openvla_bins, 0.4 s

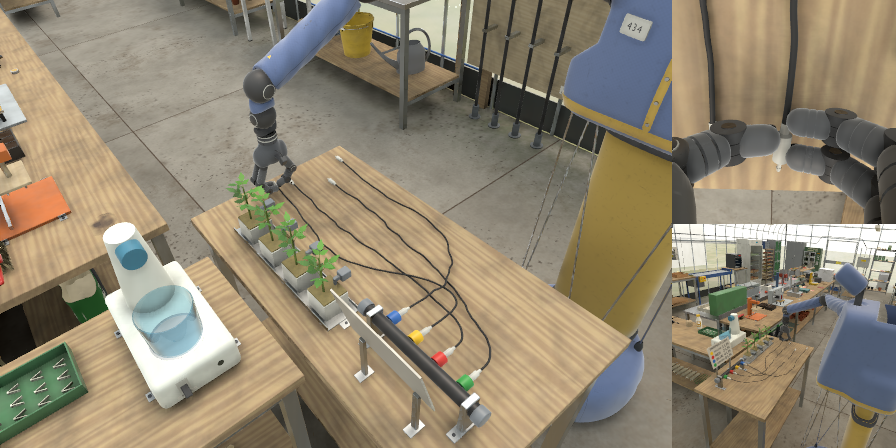R -192 -120 1586, 7 73 68, -81 44 -39, 4, tips 0 -15 157, 15 11 158, -15 12 159. Base. Camera 1849, -8 -73 -67

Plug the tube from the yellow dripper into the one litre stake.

128 127 127 128 128 128 0 128 129 127 128 127 128 128 127 127 128 128 128
